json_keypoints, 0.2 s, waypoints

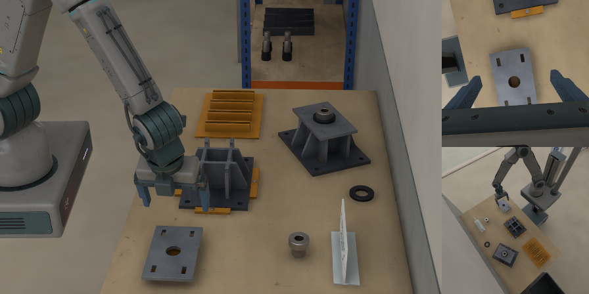R 412 -135 132, 5 30 -95, 99 -16 0, 108. Base. Camera 564 -1231 935, -5 85 -53, 100 3 -4
{"arm": {"points": [406.4, -170.3, 246.3, 349.0, -124.6, 131.6, 475.9, -144.8, 132.0]}, "base": [0.0, 0.0, 0.000]}

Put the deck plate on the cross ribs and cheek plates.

{"arm": {"points": [402.8, -199.9, 216.5, 341.4, -159.6, 101.9, 469.4, -169.7, 101.6]}}
